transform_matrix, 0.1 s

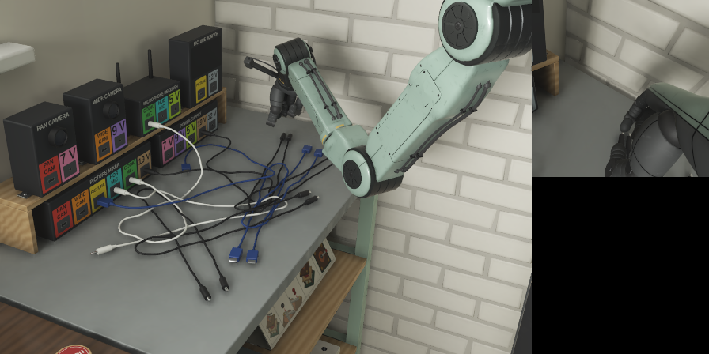R 612 -412 59, 25 3 -97, 11 -99 0, 11, tips 23 35 129, 23 78 131, 8 52 90, -14 49 80. Base. Camera -47 1004 707, 39 -80 -46, -90 -45 2
matrix: 0.962 0.106 0.250 0.612 0.103 -0.994 0.027 -0.412 0.252 0.000 -0.968 0.059; gripper: 0.011; thumb: 0.023 0.035 0.129; index: 0.023 0.078 0.131; middle: 0.008 0.052 0.090; ring: -0.014 0.049 0.080
base: 0.000 0.000 0.000

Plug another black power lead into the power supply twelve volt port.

matrix: 0.907 0.384 0.170 0.610 0.378 -0.923 0.069 -0.417 0.184 0.002 -0.983 0.060; thumb: 0.022 0.035 0.129
